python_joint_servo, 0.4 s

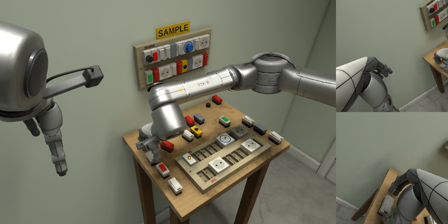R joints 83 18 -73 83 -134 86 -93, 619 121 37, 0 0 -100, 100 -7 0, 53, tips 13 16 133, 26 85 135, 7 86 135, -11 43 72. L joints 46 90 -9 114 -94 90 -143, 502 365 315, 0 0 -100, -100 0 0, 104, tips 9 10 133, 25 -112 135, 6 -113 135, -11 -113 131. Torso joints 632. Base. Camera 140 355 605, 67 -43 -60, -56 -83 -2
right.servo_j([1.449, 0.306, -1.279, 1.450, -2.333, 1.495, -1.623])
right.gripper.move(0.053)
right.move_thumb(0.013, 0.016, 0.133)
right.move_index(0.026, 0.085, 0.135)
right.move_middle(0.007, 0.086, 0.135)
right.move_ring(-0.011, 0.043, 0.072)
left.servo_j([0.800, 1.567, -0.155, 1.988, -1.641, 1.571, -2.500])
left.gripper.move(0.104)
left.move_thumb(0.009, 0.010, 0.133)
left.move_index(0.025, -0.112, 0.135)
left.move_middle(0.006, -0.113, 0.135)
left.move_ring(-0.011, -0.113, 0.131)
torso.move(0.632)
base.move(0.000, 0.000, 0.000)

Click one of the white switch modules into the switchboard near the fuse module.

right.servo_j([1.445, 0.305, -1.284, 1.448, -2.339, 1.489, -1.621])
right.move_index(0.026, 0.084, 0.135)
left.servo_j([0.798, 1.567, -0.155, 1.988, -1.641, 1.570, -2.500])
